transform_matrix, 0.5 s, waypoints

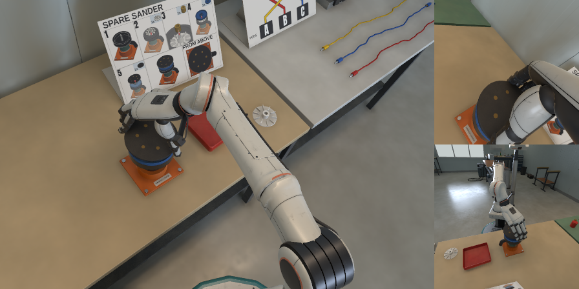R 618 226 190, -5 3 -100, 62 78 0, 136, tips 20 -19 174, 30 150 176, 5 146 178, -18 144 173, -40 143 148. Camera 96 302 1093, 45 -25 -86, -24 -96 15
matrix: -0.780 0.624 -0.048 0.618 0.623 0.782 0.034 0.226 0.059 -0.003 -0.998 0.190; gripper: 0.136; thumb: 0.020 -0.019 0.174; index: 0.030 0.150 0.176; middle: 0.005 0.146 0.178; ring: -0.018 0.144 0.173; little: -0.040 0.143 0.148

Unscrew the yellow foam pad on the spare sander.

matrix: -0.831 0.554 -0.048 0.619 0.553 0.832 0.030 0.226 0.057 -0.002 -0.998 0.188; thumb: 0.020 -0.021 0.173; index: 0.030 0.153 0.175; middle: 0.005 0.150 0.178; ring: -0.018 0.147 0.173; little: -0.040 0.145 0.147
